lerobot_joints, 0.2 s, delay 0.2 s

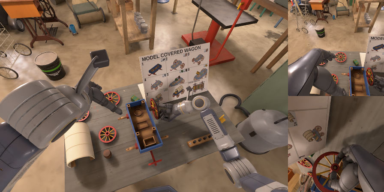R joints 19 34 -34 74 63 -76 118, 571 -3 78, 25 97 -3, 0 -3 -100, 10, tips 19 27 108, 20 61 110, 6 45 63, -10 43 56, -22 41 51. L joints 55 95 -44 112 79 -104 95, 454 188 382, 19 -47 -86, -84 -54 11, 96, tips 15 12 123, 21 -106 124, 4 -106 125, -13 -107 122, -28 -104 102. Torso joints 534. Base. Camera 204 122 731, 57 -10 -81, -16 -99 2
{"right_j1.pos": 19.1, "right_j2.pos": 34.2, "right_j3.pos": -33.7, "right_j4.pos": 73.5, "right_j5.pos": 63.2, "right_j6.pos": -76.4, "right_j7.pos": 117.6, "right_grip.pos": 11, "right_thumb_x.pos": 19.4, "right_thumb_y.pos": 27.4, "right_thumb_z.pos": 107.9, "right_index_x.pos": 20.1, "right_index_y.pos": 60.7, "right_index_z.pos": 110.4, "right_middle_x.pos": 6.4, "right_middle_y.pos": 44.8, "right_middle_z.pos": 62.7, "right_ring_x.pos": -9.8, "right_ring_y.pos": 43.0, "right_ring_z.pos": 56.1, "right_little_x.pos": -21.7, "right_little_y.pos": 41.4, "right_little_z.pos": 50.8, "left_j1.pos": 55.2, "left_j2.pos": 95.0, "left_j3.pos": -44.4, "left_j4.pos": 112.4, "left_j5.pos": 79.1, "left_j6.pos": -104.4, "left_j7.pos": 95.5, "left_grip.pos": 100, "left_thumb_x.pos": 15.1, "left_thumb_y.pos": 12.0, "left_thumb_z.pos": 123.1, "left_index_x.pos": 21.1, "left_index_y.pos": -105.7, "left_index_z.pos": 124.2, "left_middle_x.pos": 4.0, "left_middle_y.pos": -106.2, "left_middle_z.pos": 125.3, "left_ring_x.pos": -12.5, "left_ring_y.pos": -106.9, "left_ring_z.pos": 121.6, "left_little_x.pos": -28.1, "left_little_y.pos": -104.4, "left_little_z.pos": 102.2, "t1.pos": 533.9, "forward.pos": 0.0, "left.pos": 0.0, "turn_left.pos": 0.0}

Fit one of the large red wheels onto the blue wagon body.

{"right_j1.pos": 17.9, "right_j2.pos": 34.0, "right_j3.pos": -33.9, "right_j4.pos": 73.9, "right_j5.pos": 62.7, "right_j6.pos": -75.4, "right_j7.pos": 118.7, "right_grip.pos": 1, "right_thumb_x.pos": 18.7, "right_thumb_y.pos": 34.5, "right_thumb_z.pos": 101.9, "right_index_x.pos": 20.5, "right_index_y.pos": 45.7, "right_index_z.pos": 101.1, "right_middle_x.pos": 6.4, "right_middle_y.pos": 44.8, "right_middle_z.pos": 62.7, "right_ring_x.pos": -9.9, "right_ring_y.pos": 43.3, "right_ring_z.pos": 56.0, "right_little_x.pos": -21.3, "right_little_y.pos": 41.4, "right_little_z.pos": 50.8, "left_j1.pos": 55.2, "left_j2.pos": 95.0, "left_j3.pos": -44.4, "left_j4.pos": 112.4, "left_j5.pos": 79.1, "left_j6.pos": -104.4, "left_j7.pos": 95.5, "left_grip.pos": 100, "left_thumb_x.pos": 15.1, "left_thumb_y.pos": 12.0, "left_thumb_z.pos": 123.1, "left_index_x.pos": 21.1, "left_index_y.pos": -105.7, "left_index_z.pos": 124.2, "left_middle_x.pos": 4.0, "left_middle_y.pos": -106.2, "left_middle_z.pos": 125.3, "left_ring_x.pos": -12.5, "left_ring_y.pos": -106.9, "left_ring_z.pos": 121.6, "left_little_x.pos": -28.1, "left_little_y.pos": -104.4, "left_little_z.pos": 102.2, "t1.pos": 533.8, "forward.pos": -0.2, "left.pos": -0.2, "turn_left.pos": 0.0}
